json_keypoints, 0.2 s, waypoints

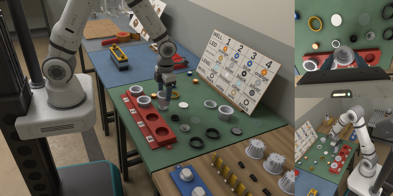R 476 -51 120, 1 0 -100, 18 -98 0, 66. Base. Camera 208 -900 727, 18 80 -58, 98 -22 1
{"arm": {"points": [475.4, -51.3, 239.9, 468.5, -8.6, 120.0, 484.1, -93.0, 119.7]}, "base": [0.0, 0.0, 0.000]}

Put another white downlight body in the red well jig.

{"arm": {"points": [431.7, -79.9, 235.5, 424.9, -40.3, 115.6, 439.5, -119.1, 115.5]}}
